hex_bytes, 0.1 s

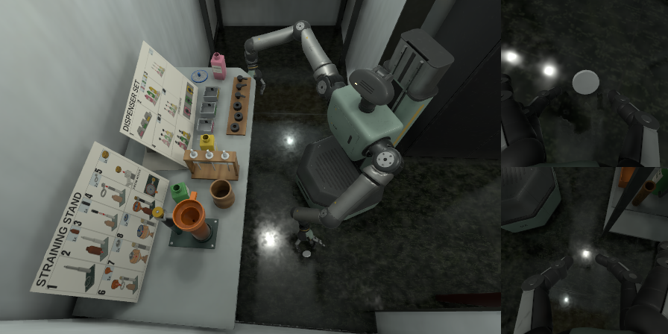R -35 1317 1214, 11 83 -54, -98 -1 -21, 34, tips 0 -27 145, 23 102 129, 0 25 147, -23 102 129. L 243 1744 348, 12 80 -59, -98 -2 -22, 71, tips 0 46 145, 23 -103 129, 0 -43 146, -23 -100 131. Base. Camera 1794, -5 88 47, 100 6 0

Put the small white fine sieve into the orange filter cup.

800800800800800800BB98008008008008008008008008008008008007FE8088268368037B878A8007DC80080080F80E8008377FA800800800800800800
